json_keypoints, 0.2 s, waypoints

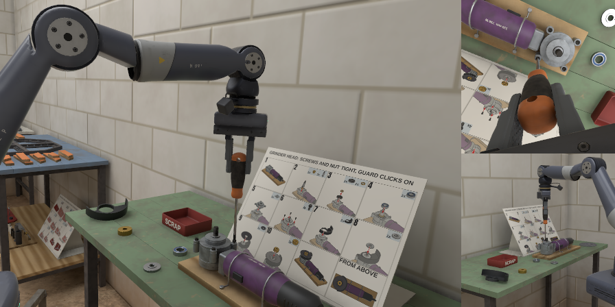R 613 86 250, 1 0 -100, -90 44 -1, 31. Camera 348 -617 411, 32 93 -17, 95 -32 6
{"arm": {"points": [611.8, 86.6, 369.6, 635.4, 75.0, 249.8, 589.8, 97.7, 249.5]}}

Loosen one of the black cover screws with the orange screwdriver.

{"arm": {"points": [610.5, 86.8, 367.0, 621.5, 87.3, 247.0, 601.1, 86.4, 246.9]}}
